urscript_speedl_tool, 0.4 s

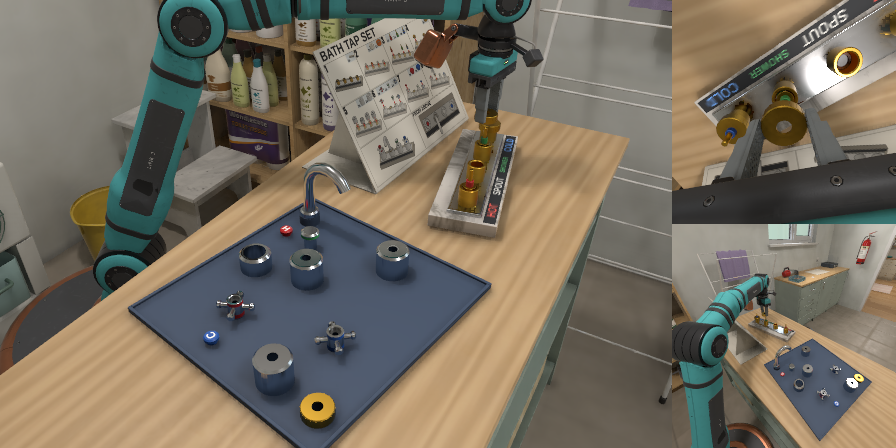R 295 512 1110, 0 100 0, -62 0 -79, 44. Base. Camera 652, -1 58 82, 100 1 0

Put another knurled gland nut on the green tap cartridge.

speedl(in_tool([0.004, 0.001, 0.022, 0.00, 0.00, 0.00]), a=5)
rq_move(176)
set_base([0.000, 0.000, 0.000])
